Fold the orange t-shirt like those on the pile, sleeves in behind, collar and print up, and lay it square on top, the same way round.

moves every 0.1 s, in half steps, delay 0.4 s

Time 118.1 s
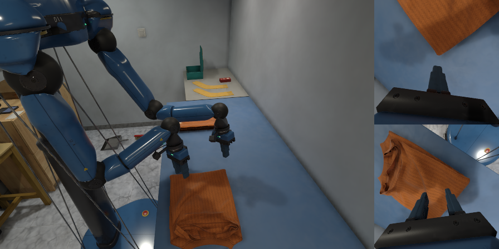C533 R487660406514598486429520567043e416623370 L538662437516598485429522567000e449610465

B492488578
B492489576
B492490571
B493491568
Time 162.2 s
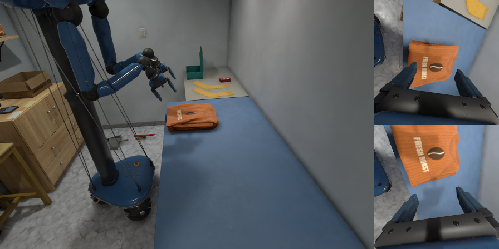C533 R466621525548587503587452506094e369595491 L463622580549587502587451506094e362595601

done
